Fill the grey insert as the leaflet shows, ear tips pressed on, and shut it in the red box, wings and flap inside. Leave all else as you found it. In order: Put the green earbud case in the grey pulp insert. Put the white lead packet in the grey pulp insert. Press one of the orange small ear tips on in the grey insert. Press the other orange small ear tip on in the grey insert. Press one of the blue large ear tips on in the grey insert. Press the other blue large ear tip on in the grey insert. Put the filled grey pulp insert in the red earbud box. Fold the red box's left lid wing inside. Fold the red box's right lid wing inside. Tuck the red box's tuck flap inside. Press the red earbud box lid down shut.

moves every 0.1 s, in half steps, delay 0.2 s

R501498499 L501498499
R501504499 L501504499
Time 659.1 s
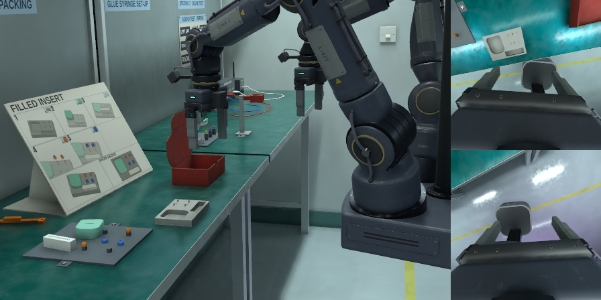C514 R559575671500600500553500585110e630486659 L489577593500600500553500585110e539489540

R501516499e499518501 L501516499e499518501
R503532500e500536500 L501532499e500536500
R503544500e499544501 L503544500e499544501
R501548499e496542501 L503548500e497542503
R501548499e496542501 L501546499e497542503
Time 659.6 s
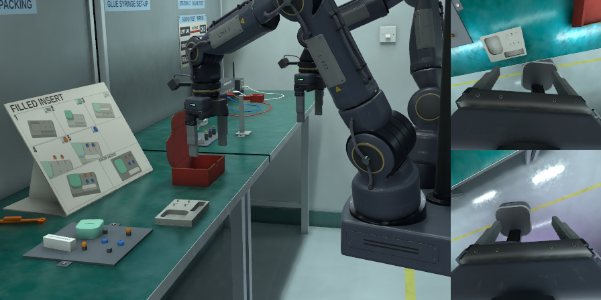C514 R559581671500600500553500585110e630492659 L489584593500600500553500585110e539495540

R501540499e499540501 L501542499e499542501
R501540499e500542500 L501540499e499542501
R501536499e500540500 L501536499e500540500
R501526499e503538497 L501526499e503538497
R501510499e504524499 L501512499e503524497
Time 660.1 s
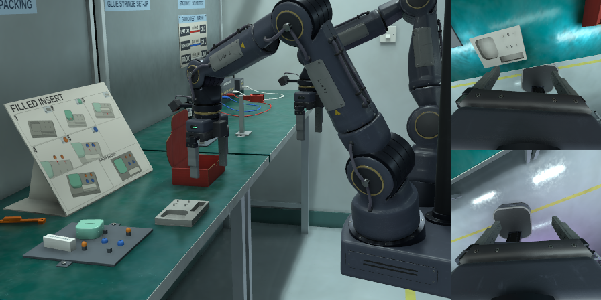C514 R559594671500600500552500585110e630503659 L489597593500600500553500585110e538507540

L503500500
R503500500
hold
hold
hold
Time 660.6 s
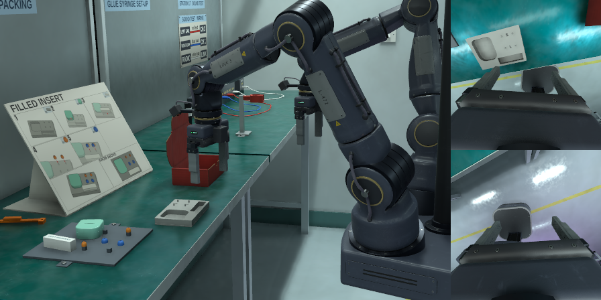C514 R559595671500600500553500585110e630506659 L489598593500600500553500585110e539510540

B507498504
B519493510
B533488518
B544485523
B550483527
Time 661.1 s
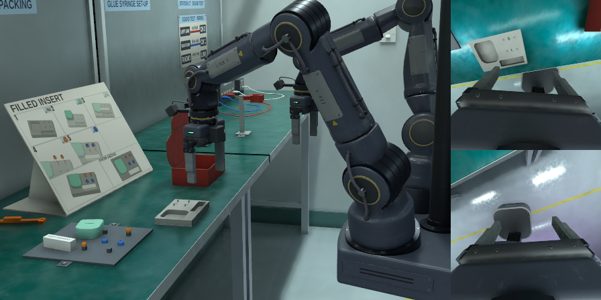C514 R549595677500600500549500587110e623506666 L482598596500600500550500587110e535510544

B554482529
B552482528
B547484526
B537488520
B525491514
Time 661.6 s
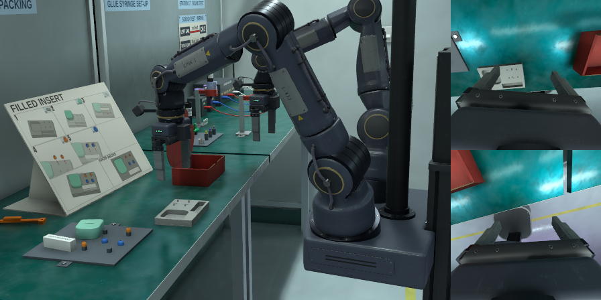C514 R522596691501600500541500591110e595506688 L463598604501600499541500591110e520510557

B510496505
hold
hold
hold
hold
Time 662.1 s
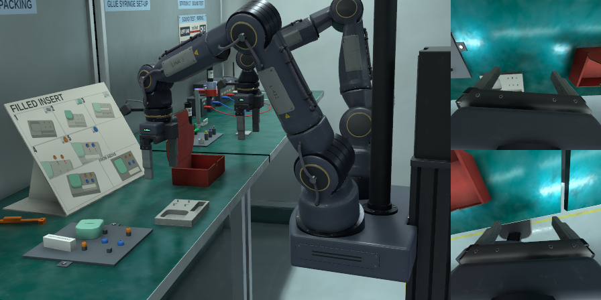C514 R516595693500600500539500592110e588506693 L459598605500600500539500592110e516510560

L500500500
hold
hold
R499482511501490501500 L488502478500514500460
R495464524503478506500 L474504454500530500500
R493444536502468509500 L459508426500546500500
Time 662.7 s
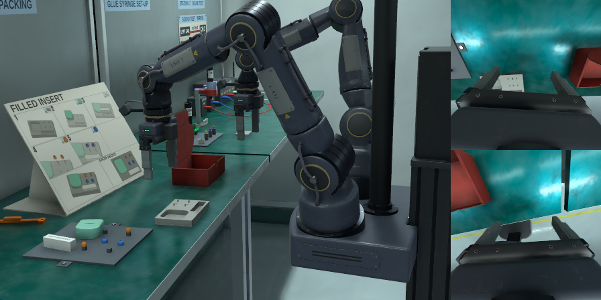C514 R515594695500600500536500593110e588506693 L458598604500600500543500590110e516510560

R491432543502462511500 L448510407500558500500
R489426548502458511500 L440510395501564501500
R489426548502456511500 L437512392501568501500
R491428549501456513500 L437512390499570501500
R492432545499460511500 L438512394499568501500
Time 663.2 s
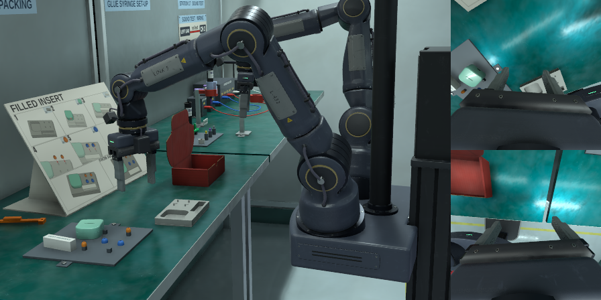C514 R512576706490599500500500600110e595506692 L443601578500600501583499555070e511514552

R494444535500468508500 L440512395499568501500
R496464522500478506500 L446510406499562501500
R499482511 L458508427499548501500
L473506449500532500500
L487502477501516501500
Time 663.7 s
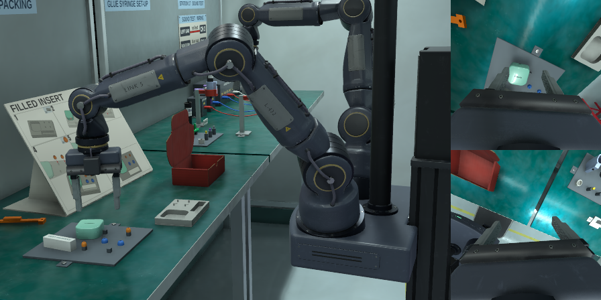C514 R510564715483598496475500597110e595506693 L428604552501600500600499501070e502523545

hold
hold
L503498500
hold
hold
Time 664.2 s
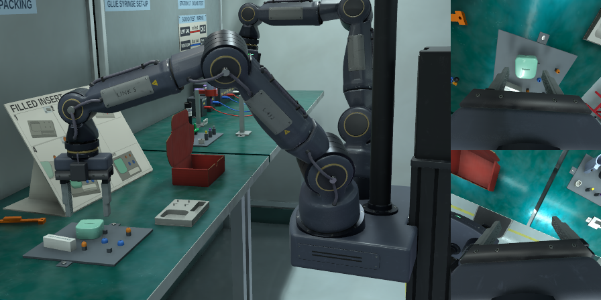C514 R510564714483598496475500597110e595506693 L426605549500600500600500494070e501524544

R503498500 L503496500
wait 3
L503498500
hold
hold
L503514500
L503530500497498500500
L501534499
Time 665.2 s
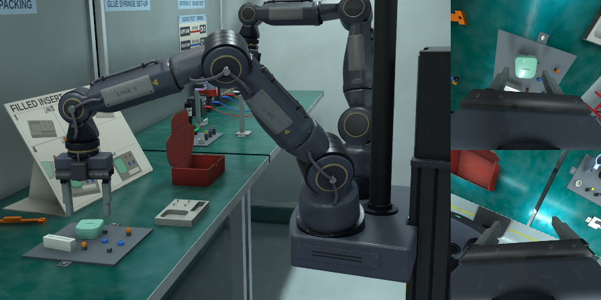C514 R510563715483598496475500597110e595506693 L426605549500600500600500494070e501524544

L503530500500498500475
L501516499
hold
hold
hold
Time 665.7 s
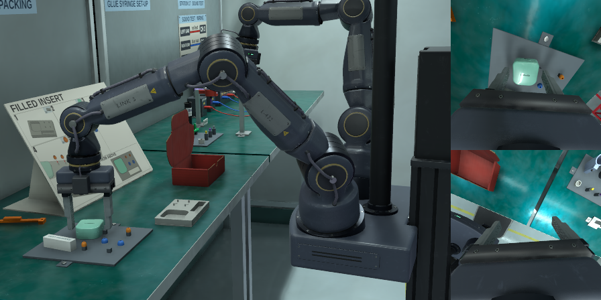C514 R510563715483598496475500597110e595506693 L426612549500600500600500496061e499526544

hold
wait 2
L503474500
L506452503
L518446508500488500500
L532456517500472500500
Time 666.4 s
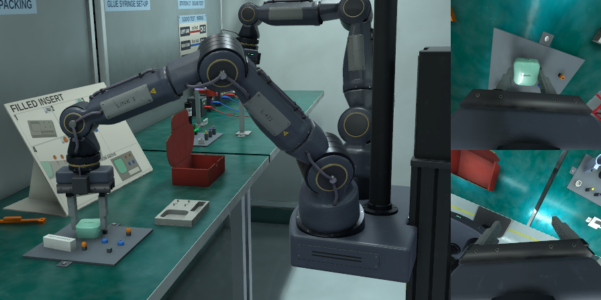C514 R510563714483599496475500597110e595506693 L426609549500600500600500496051e501524544

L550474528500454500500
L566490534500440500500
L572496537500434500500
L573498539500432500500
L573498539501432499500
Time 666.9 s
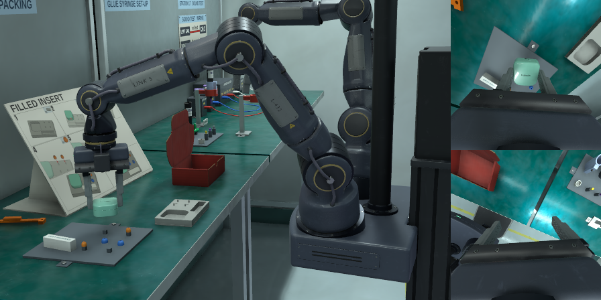C514 R510563715483599496475500597110e595506693 L440602557500600499592500540045e513515546

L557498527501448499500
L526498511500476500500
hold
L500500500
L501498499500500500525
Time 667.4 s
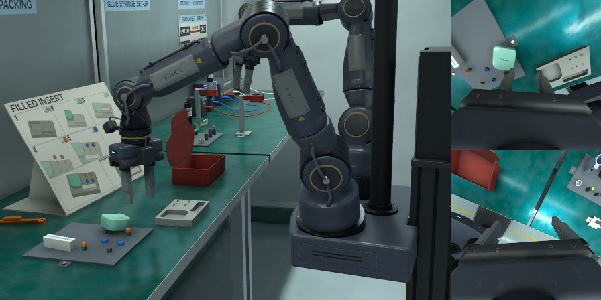C514 R510563715483598496475500597110e595506693 L452601563499600500571501570045e521510547

L484502488495508507500
L461506476491518517500
L452508471491520519500
L453508470491520519500
L470504482492514512500
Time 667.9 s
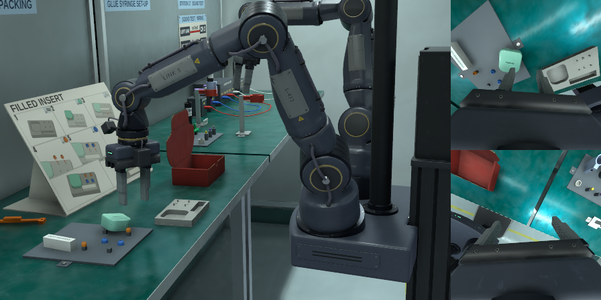C514 R510563715483598496475500597110e595506693 L446603560492600496576509564056e519511547

L489500494
L500498500500500503500
hold
hold
hold
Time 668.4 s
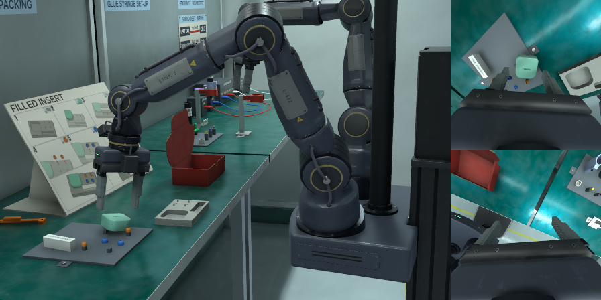C514 R510563715483598496475500597110e595506693 L440604556484598492580517557070e519511547

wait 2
L500514500499502499500
L499530499496504498500
L497536497497504500500
L497528497500502500473
L500516497
